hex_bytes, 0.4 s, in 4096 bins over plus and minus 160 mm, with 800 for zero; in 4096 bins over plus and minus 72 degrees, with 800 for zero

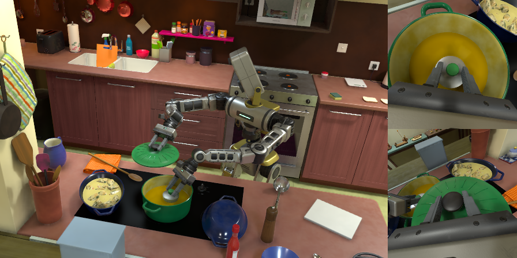R -141 921 1547, -45 47 -76, -86 0 51, 44. L -46 1038 1353, -57 74 -36, -53 0 85, 42. Base. Camera 1131, 3 46 89, 100 -6 0

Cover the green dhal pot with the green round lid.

800800800800800800D158048047EE8008008009EA800800800
